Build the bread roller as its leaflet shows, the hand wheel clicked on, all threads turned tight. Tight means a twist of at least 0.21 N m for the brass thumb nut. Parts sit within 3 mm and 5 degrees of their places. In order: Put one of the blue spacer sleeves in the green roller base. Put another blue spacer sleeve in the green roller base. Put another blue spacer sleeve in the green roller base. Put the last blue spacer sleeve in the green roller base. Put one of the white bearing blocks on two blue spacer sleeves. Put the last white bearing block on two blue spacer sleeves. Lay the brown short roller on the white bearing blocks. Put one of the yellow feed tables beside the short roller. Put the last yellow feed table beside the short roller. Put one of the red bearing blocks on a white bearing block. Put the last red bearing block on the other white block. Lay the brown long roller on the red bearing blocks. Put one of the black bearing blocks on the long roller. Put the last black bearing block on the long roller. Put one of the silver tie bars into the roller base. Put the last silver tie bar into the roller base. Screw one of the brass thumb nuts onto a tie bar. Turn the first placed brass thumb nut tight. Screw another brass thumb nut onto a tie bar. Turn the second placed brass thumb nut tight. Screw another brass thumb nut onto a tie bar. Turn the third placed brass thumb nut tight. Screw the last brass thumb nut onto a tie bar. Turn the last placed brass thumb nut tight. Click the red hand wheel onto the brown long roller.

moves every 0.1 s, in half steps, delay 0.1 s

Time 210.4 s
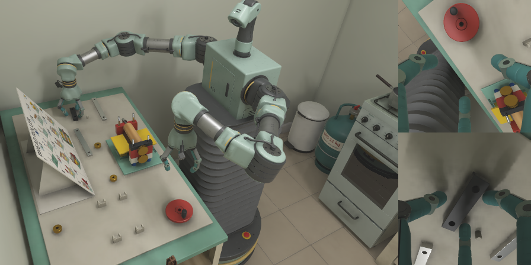C539 R375752576500600500590500543054t500465646i531517647m470518647e435675610 L503703453500600500413500451078t500547646i540476647m459477647e559656412

hold
hold
Rt500509500i493497500m507496500
Rt500508501i495498501m505496501
Rt500508501i495497501m505496501
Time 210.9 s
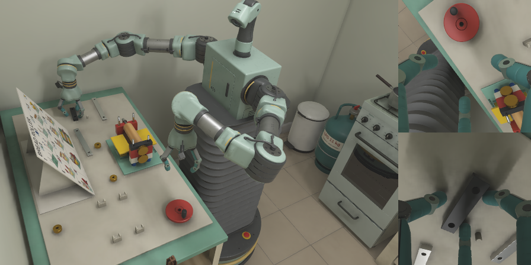C539 R375752576500600500590500543044t500471647i527516647m474516647e435675610 L503703453500600500413500451078t500547646i540476647m459477647e559656412

Rt500510500i494496501m506496500
Ri493496500m507496500
Ri492496499m507496499
Rt500506498i492495498m508495498
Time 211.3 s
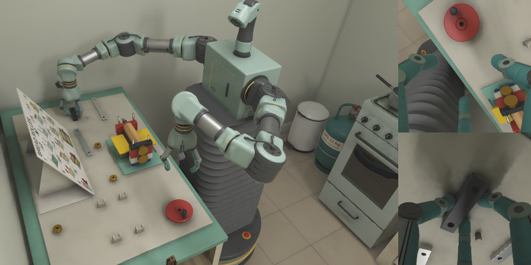C539 R375752576500600500590500543032t500478648i522513648m478513648e435675610 L503703453500600500413500451078t500547646i540476647m459477647e559656412

Rt500508497i493495498m509493497
Rt500511496m509492496
Rt500513495m509491495
Rt500515494i496495498m508489495
